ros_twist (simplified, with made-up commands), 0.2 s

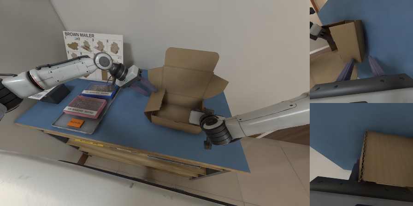R 509 -149 28, 77 -5 -64, 6 100 -1, 14. L 534 124 91, 25 -63 -74, 5 77 -64, 56. Base. Head 12 50. Camera 144 16 480, 63 13 -77, 21 -98 0

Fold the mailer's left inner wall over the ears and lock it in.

right_twist: {linear: {x: 0.000, y: 0.000, z: 0.000}, angular: {x: 0.00, y: 0.00, z: 0.00}}
right_gripper: {position: 0.013}
left_twist: {linear: {x: -0.007, y: -0.095, z: 0.017}, angular: {x: 0.01, y: -0.07, z: 0.05}}
left_gripper: {position: 0.050}
cmd_vel: {linear: {x: 0.000, y: 0.000}, angular: {z: 0.00}}
head: {pan: 0.00, tilt: 0.00}
